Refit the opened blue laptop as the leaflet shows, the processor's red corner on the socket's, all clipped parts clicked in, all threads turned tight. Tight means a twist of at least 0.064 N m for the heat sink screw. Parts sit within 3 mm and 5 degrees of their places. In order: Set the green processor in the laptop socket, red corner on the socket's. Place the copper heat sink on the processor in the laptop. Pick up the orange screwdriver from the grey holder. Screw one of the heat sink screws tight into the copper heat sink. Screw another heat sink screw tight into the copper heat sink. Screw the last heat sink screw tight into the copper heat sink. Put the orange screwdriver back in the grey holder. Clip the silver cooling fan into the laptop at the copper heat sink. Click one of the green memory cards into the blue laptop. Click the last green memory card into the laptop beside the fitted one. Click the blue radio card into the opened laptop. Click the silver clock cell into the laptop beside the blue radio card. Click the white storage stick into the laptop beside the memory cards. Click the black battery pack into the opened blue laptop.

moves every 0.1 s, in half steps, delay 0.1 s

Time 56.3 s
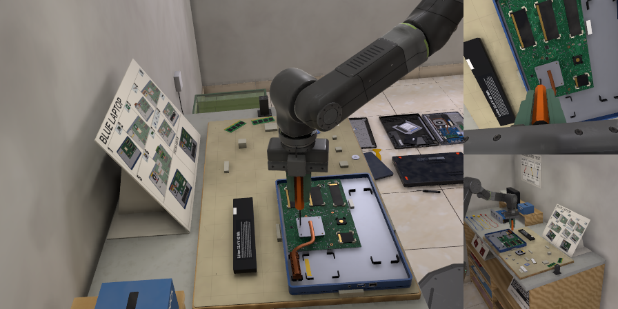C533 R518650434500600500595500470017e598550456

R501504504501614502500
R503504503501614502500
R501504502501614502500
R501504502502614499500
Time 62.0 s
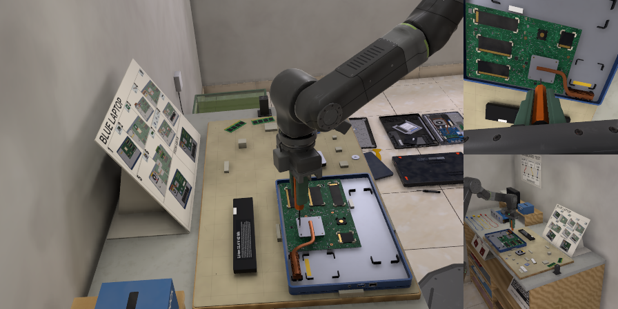C533 R518651434500600500519500402017e598551456

R503504503500614500500
R503502503500614500500
R503504503502614499500
R503504503502614499500
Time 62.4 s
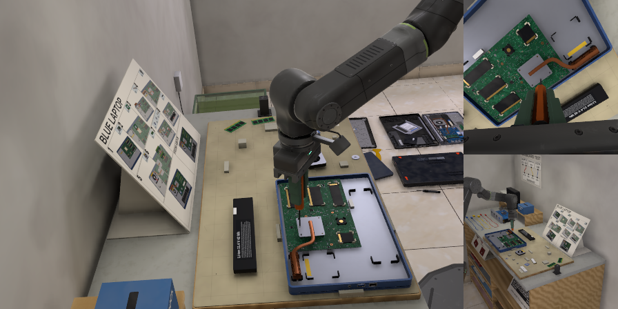C533 R518651434500600499438500421017e598550456

R503502503503614500500
R504502502501606502500
R503504500500566500500
R501502502500524500500
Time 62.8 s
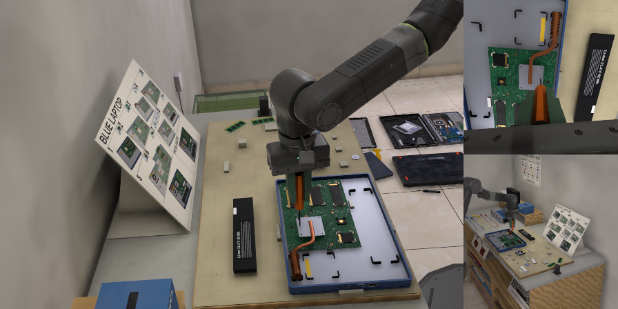C533 R518651434500600500400500493017e598550456

hold
hold
R501496502
R501492502500492500500
R504492502500452500500
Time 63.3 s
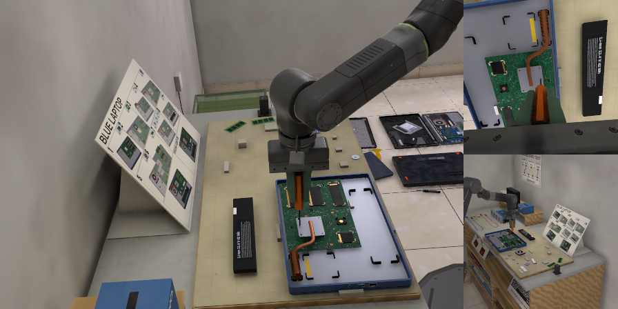C533 R518651434500600500400500503017e598550456

R504494502500410500500
R503496500500392500500
R501498502500390500500
R501500502500390500500
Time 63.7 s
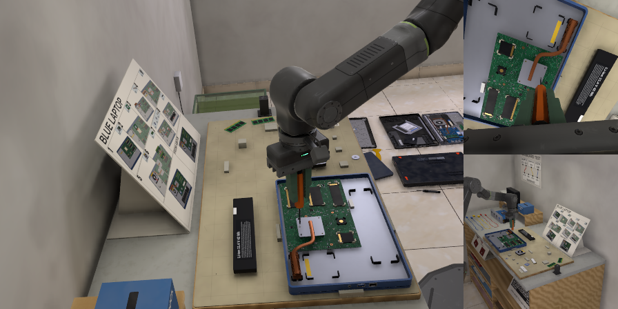C533 R518650434500600500414500448017e598550456

R503498500500388500500
R503498500500388500500
R503498503500388500500
R503498503500388500500
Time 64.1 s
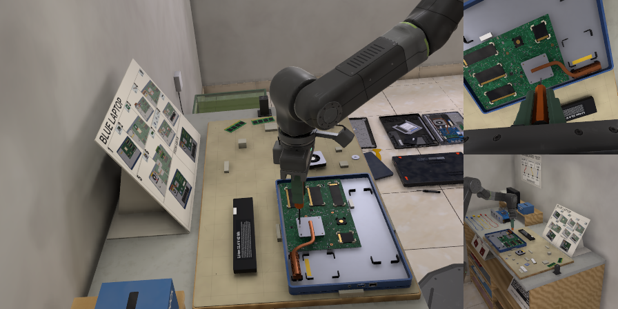C533 R518650434500600500483500402017e598550456

R503498500500388500500
R503498500500390500500
R503498500500390500500
R501498502500388500500
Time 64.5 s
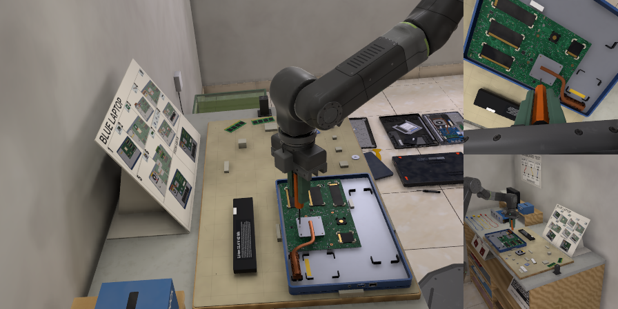C533 R518650434500600500563500422017e598550456

R501498502500388500500
R503498500500388500500
R503498500500388500500
R503498500500388500500
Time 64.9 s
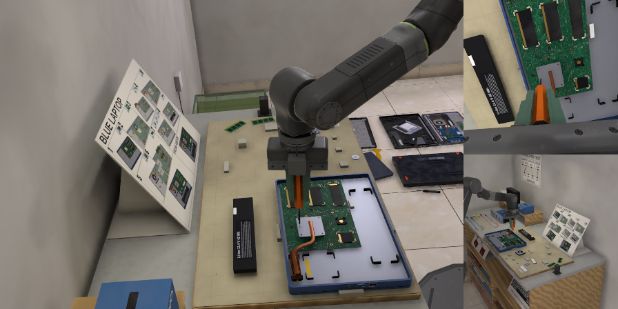C533 R518650434500600500600500497017e598550456

R501498502500388500500
R501496502500388500500
R503496500498388501500
R504498502497388500500
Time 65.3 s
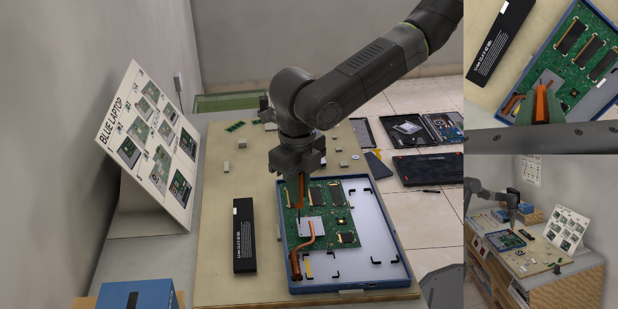C533 R517650434500600501568500573017e598550456

R504500502500396500500
R501504502500436500500
R503508500500486500500
R501506502500544500500
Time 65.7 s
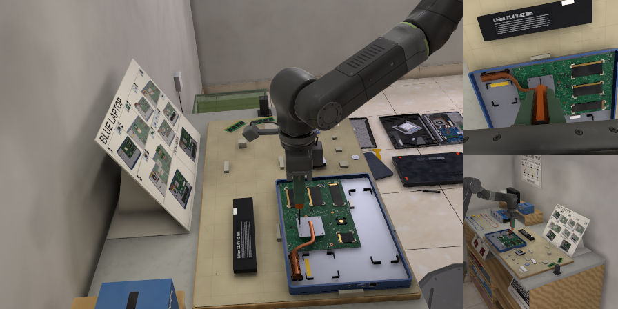C533 R518650434500600500504500600017e598550456

R503504500500590500500
R503504500500610500500
R501504502500614500500
R501504502500614500500
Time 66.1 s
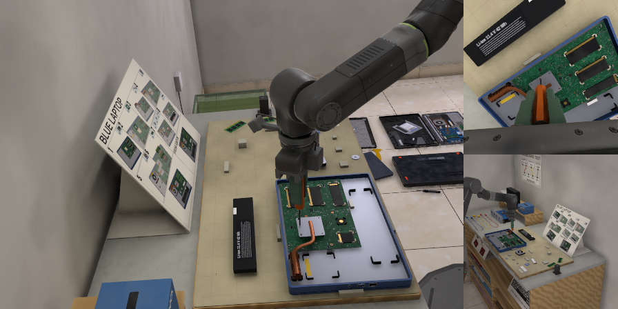C533 R518650434500600500556500583017e598550456

R501504502500614500500
R501504502501614502500
R501504502501614502500
R501504502501614502500
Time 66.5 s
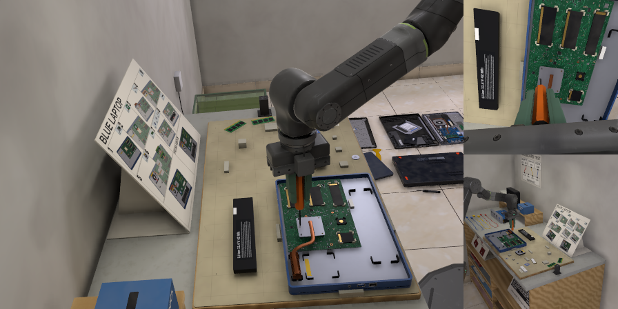C533 R518650434500600500599500512017e598550456

R500504503500614500500
R500504503500614500500
R501504504501614502500
R503504503503614500500
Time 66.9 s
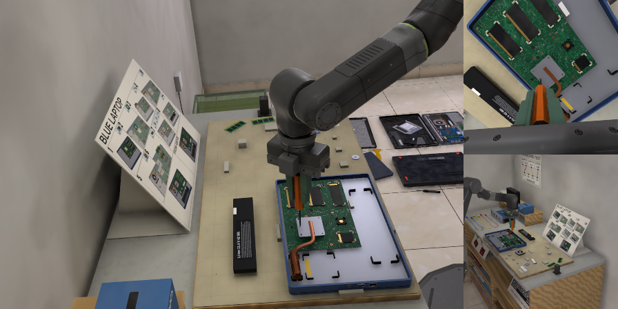C533 R518651434500600499574499433017e598551456

R503504503502614499500
R503504503500614500500
R503504503500614500500
R503502503502614499500
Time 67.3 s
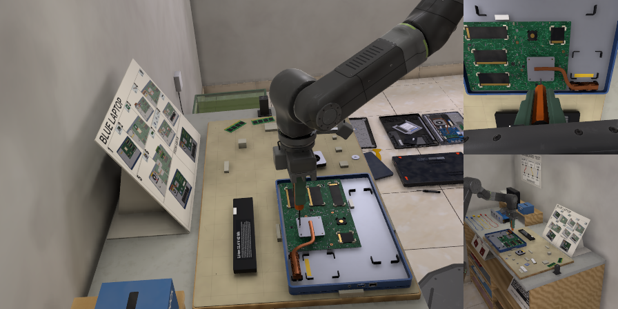C533 R518651434500600499498499400017e598550456

R501504502502614499500
R503504503503614500500
R503502503503614500500
R503502503500614500500
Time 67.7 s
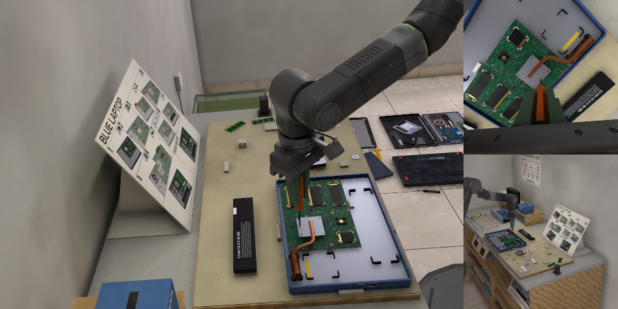C533 R518651434500600500423500436017e598551456

R501504502500606500500
R503504500501566502500
R503502500501524502500
hold
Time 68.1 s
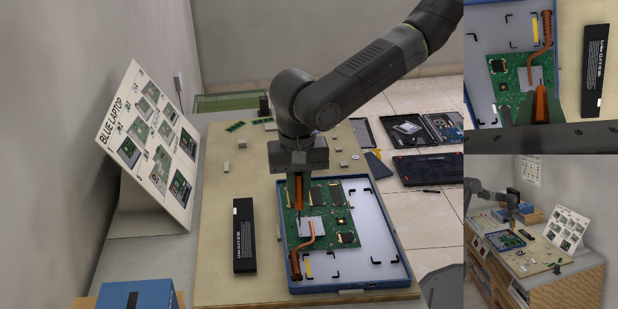C533 R518651434500600500400500501017e598550456

hold
R501496502
R501492502500492500500
R503492503500454500500
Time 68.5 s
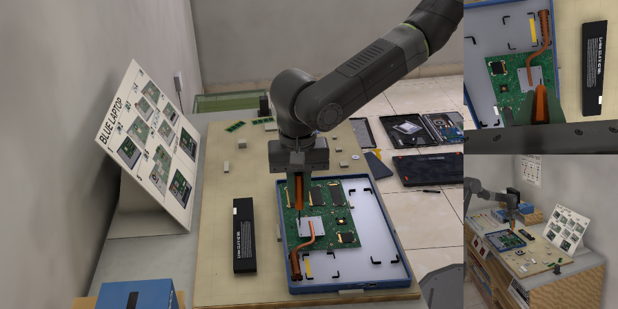C533 R518650434500600500400500502017e598550456

R503494503500412500500
R503496500500392500500
R503498500500388500500
R503498500500388500500
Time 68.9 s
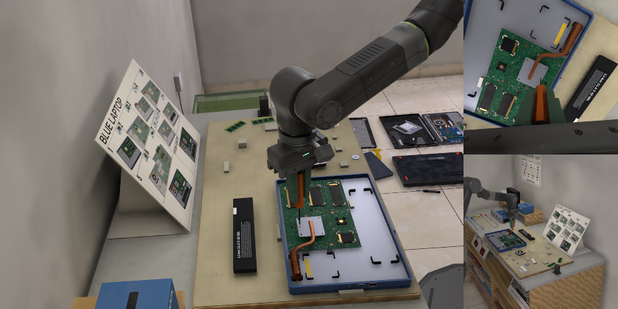C533 R518650434500600500420500440017e598550456

R501498502500388500500
R501498502500388500500
R504498502500388500500
R504498502500390500500
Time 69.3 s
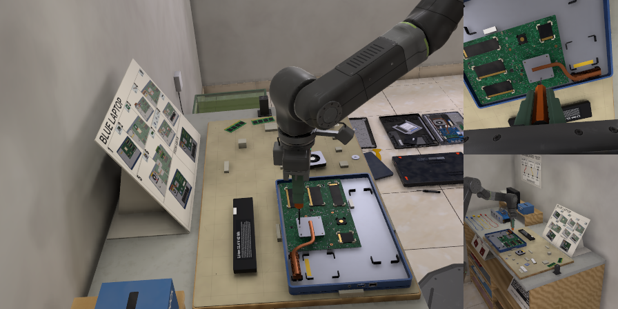C533 R518650434500600500493500400017e598550456

R503498500500390500500
R501498502500388500500
R501498502500388500500
R503498500500388500500
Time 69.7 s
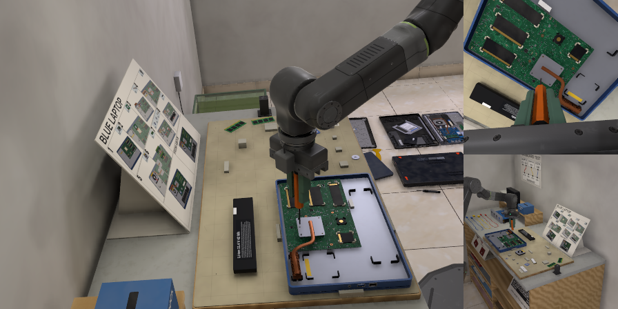C533 R518650435500600500571500429017e598550456

R503498500500388500500
R503498500500388500500
R501498502500388500500
R501498502500388500500
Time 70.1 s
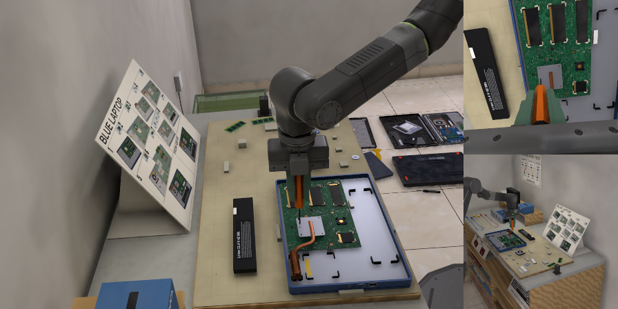C533 R518650434500600500600500507017e598550456

R503498500498388501500
R503498500498388501500
R504498502500388500500
R501498502500390500500
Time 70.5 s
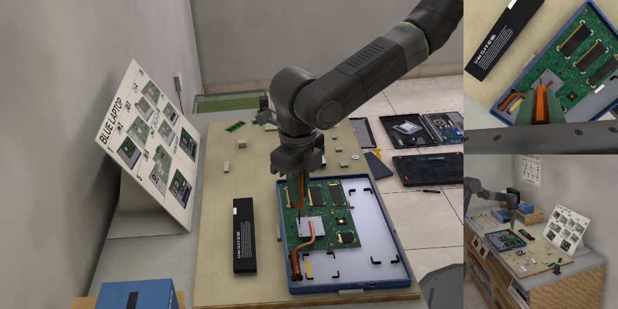C533 R518650434500600500560500580017e598550456

R503498500500396500500
R503504500500436500500
R503508500500486500500
R501506502500544500500
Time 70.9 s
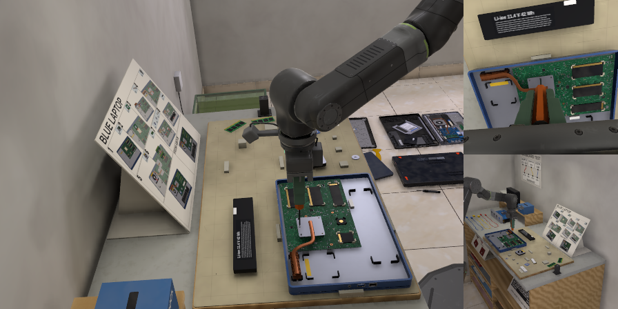C533 R518651434500600500504500600017e598550456

R503504503498590501500
R503504503500610500500
R501504502500614500500
R501504502502614499500
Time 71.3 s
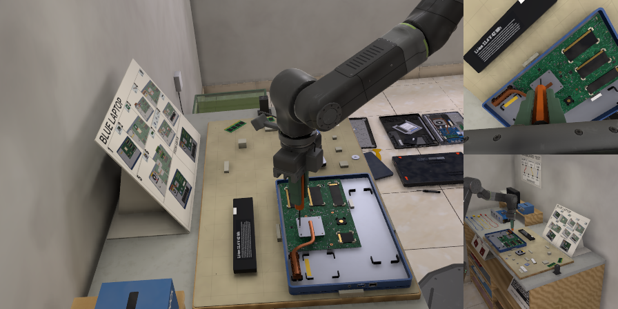C533 R518651434500600499564500576017e598550456

R501504502501614502500
R501504502501614502500
R503504503500614500500
R503504503500614500500
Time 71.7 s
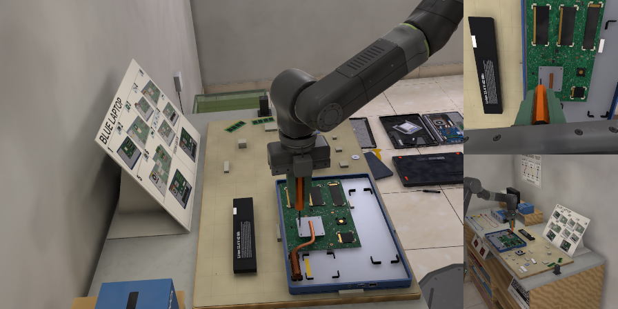C533 R518651434500600500600500501017e598550456

R503504503502614499500
R503504503502614499500
R503504503502614499500
R503504503500614500500
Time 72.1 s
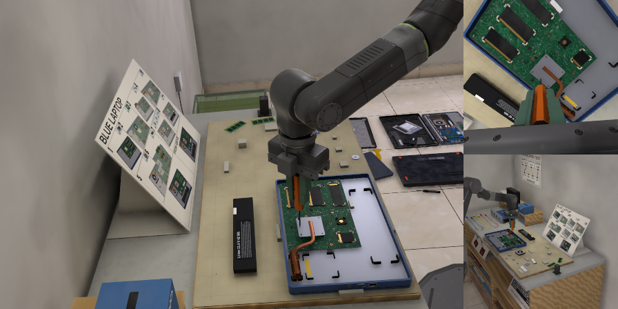C533 R518651434500600499567500425017e598550456

R503504503502614499500
R503504503502614499500
R503504503502614499500
R503504503500614500500
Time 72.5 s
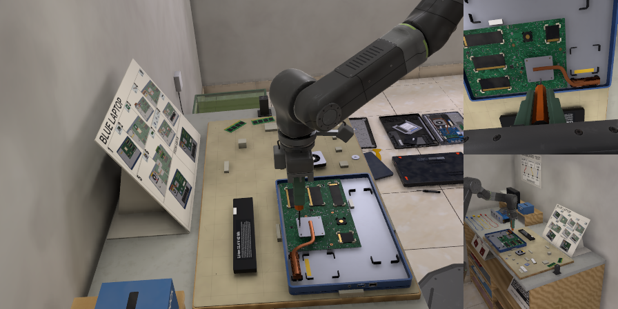C533 R518651434500600500487500401017e598551456

R503504503500614500500
R503504503502614499500
R504504502502614499500
R504504502503614500500
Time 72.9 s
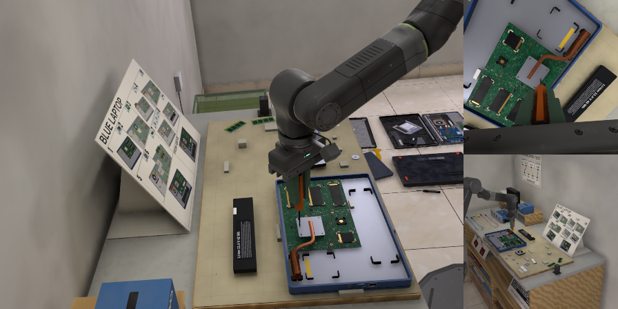C533 R518651434500600499417500445017e598551456

R504504502502606499500
R503504503500566500500
R503502503500524500500
hold
